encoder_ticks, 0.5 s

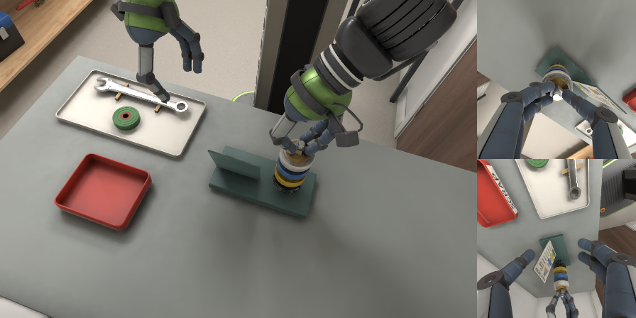R joints 17 -3 114 8 -69 -166, 512 -296 183, 12 26 -96, -91 42 0, 66, tips 0 -42 145, 12 41 147, -12 41 147. L joints -25 30 69 28 -71 133, 613 -82 164, -2 2 -100, 35 -94 -2, 11, tips 0 17 145, 12 -11 146, -12 -12 146. Torso joints 803. Base. Camera 922 -186 596, -53 1 -85, -7 100 5
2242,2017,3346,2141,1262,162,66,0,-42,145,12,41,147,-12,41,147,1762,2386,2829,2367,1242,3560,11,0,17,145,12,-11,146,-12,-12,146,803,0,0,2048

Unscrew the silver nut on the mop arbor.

2242,2018,3345,2140,1262,162,66,0,-42,145,12,41,146,-12,41,146,1756,2370,2852,2337,1279,3632,18,0,20,145,12,-16,146,-12,-17,146,803,0,0,2048
